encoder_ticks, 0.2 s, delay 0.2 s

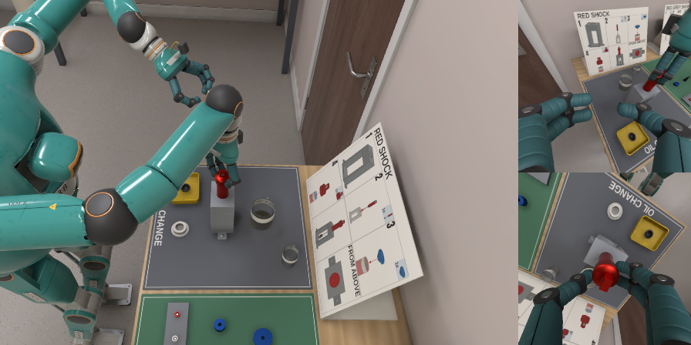R joints 101 27 -68 65 -87 98 116, 522 -3 205, 0 0 -100, -55 84 0, 28, tips 0 -23 145, 12 23 147, -12 22 146. L joints 71 92 -51 137 -118 49 -35, 467 199 275, 74 -35 -58, -43 -90 0, 31, tips 0 25 130, 12 -23 130, -12 -23 131. Torso joints 486. Base. Camera 543 -592 972, 7 62 -78, 100 -2 7
3197,2354,1275,2782,1063,3164,3364,28,0,-23,145,12,23,147,-12,22,146,2854,3099,1465,3611,701,2604,1647,31,0,25,130,12,-23,130,-12,-23,131,486,0,0,2048

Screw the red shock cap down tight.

3200,2362,1264,2793,1074,3154,3898,13,0,-14,142,12,15,145,-12,16,144,2854,3098,1464,3611,700,2604,1647,31,0,25,130,12,-23,130,-12,-24,131,486,0,0,2048
